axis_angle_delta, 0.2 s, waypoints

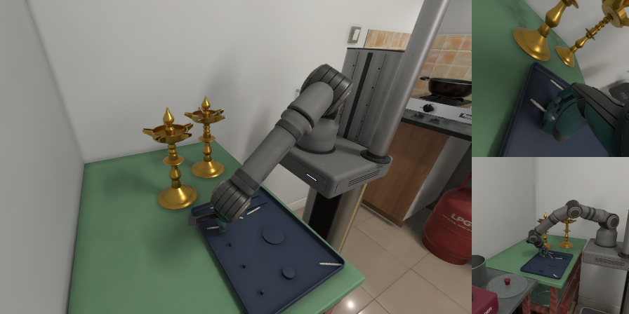R 477 92 4, 0 0 -100, -40 -92 -1, 0, tips 15 32 90, 16 44 92, 5 37 59. Base. Camera 664 483 467, -44 -76 -48, -88 48 4

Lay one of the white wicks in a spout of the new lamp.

position: -0.1 0.0 1.1; thumb: 0.1 0.4 -0.2; index: 0.0 -0.3 -0.2; middle: 0.0 0.0 -0.1
base: 0.0 0.0 0.0
